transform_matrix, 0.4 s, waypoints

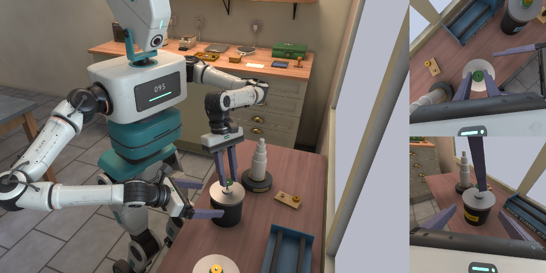R 446 -76 114, 30 83 -48, 94 -35 -2, 128. L 473 -11 169, 28 -8 -96, -27 -96 0, 34. Base. Camera 888 -587 779, -57 63 -53, 74 67 0
right matrix: 0.182 0.937 0.299 0.446 0.444 -0.350 0.825 -0.076 0.877 -0.017 -0.479 0.114; gripper: 0.128
left matrix: 0.921 -0.267 0.283 0.473 -0.256 -0.964 -0.079 -0.011 0.294 0.001 -0.956 0.169; gripper: 0.034
base: 0.000 0.000 0.000

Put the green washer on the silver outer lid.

right matrix: 0.182 0.937 0.299 0.446 0.444 -0.350 0.825 -0.076 0.877 -0.017 -0.480 0.114
left matrix: 0.867 -0.420 0.266 0.474 -0.402 -0.907 -0.123 -0.011 0.294 0.000 -0.956 0.162; gripper: 0.029
